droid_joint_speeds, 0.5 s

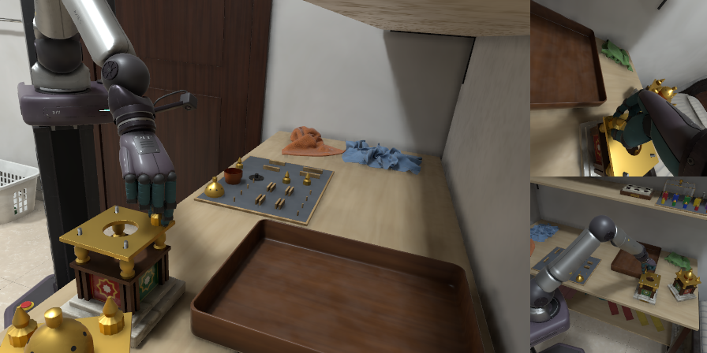R joints 4 49 13 81 -42 17 38, 707 60 169, 0 -1 -100, 100 0 0, 9, tips 10 30 124, 20 63 126, 6 45 69, -10 41 62, -21 41 56. Torso joints 734. Camera 1263 -113 472, -77 52 -37, 53 84 8

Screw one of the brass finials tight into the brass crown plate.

[0.00, 0.00, 0.00, 0.00, 0.00, 0.00, 0.00, 0.83, -0.007, -0.036, 0.008, -0.005, 0.035, 0.008, 0.000, 0.000, 0.000, 0.000, 0.000, 0.000, 0.000, 0.000, 0.000, 0.000]
